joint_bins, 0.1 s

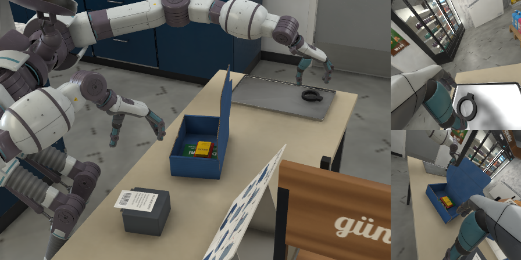R joints 150 87 -94 139 89 -69 28, 536 -290 183, 0 0 -100, 89 46 0, 119, tips 21 -14 152, 30 130 153, 6 130 155. L joints 136 24 -112 45 82 -55 45, 1096 301 82, 1 3 -100, -95 -30 -2, 88, tips 21 -4 153, 30 -112 155, 6 -112 154. Torso joints 274. Base. Camera 961 -1507 1084, -16 81 -57, 99 16 -4

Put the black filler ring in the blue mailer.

128 128 128 128 128 128 128 255 128 128 128 128 128 128 128 128 128 124 127 129 127 126 130 134 189 128 128 128 128 128 128 128 128 128 128 128 128 128
